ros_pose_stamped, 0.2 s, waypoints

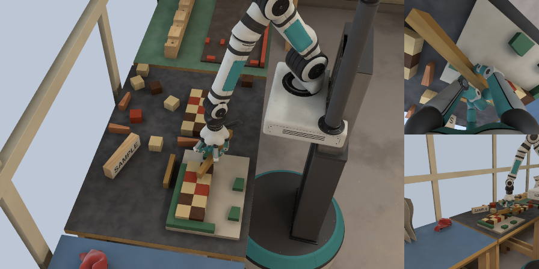R 335 235 105, 0 -1 -100, 31 95 -1, 39, tips 0 28 100, 17 -5 151, 16 22 109, -16 22 109, -15 -4 150. Base. Camera 96 1303 1467, 17 -63 -76, -97 -25 -1
pose: {position: {x: 0.3351, y: 0.2347, z: 0.1054}, orientation: {x: 0.158, y: 0.987, z: -0.003, w: 0.002}}
gripper: {position: 0.0388}
thumb: {thumb_x: 0.0000, thumb_y: 0.0281, thumb_z: 0.1001}
index: {index_x: 0.0175, index_y: -0.0049, index_z: 0.1506}
middle: {middle_x: 0.0156, middle_y: 0.0219, middle_z: 0.1086}
ring: {ring_x: -0.0159, ring_y: 0.0220, ring_z: 0.1086}
little: {little_x: -0.0147, little_y: -0.0042, little_z: 0.1500}
base: {forward: 0.0000, left: 0.0000, turn_left: 0.000}

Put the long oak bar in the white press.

pose: {position: {x: 0.3041, y: 0.2907, z: 0.1075}, orientation: {x: 0.080, y: 0.997, z: 0.001, w: 0.000}}
gripper: {position: 0.0386}
thumb: {thumb_x: 0.0000, thumb_y: 0.0281, thumb_z: 0.1006}
index: {index_x: 0.0108, index_y: -0.0044, index_z: 0.1478}
middle: {middle_x: 0.0156, middle_y: 0.0219, middle_z: 0.1087}
ring: {ring_x: -0.0160, ring_y: 0.0221, ring_z: 0.1087}
little: {little_x: -0.0079, little_y: -0.0027, little_z: 0.1472}
base: {forward: -0.0001, left: 0.0000, turn_left: 0.000}
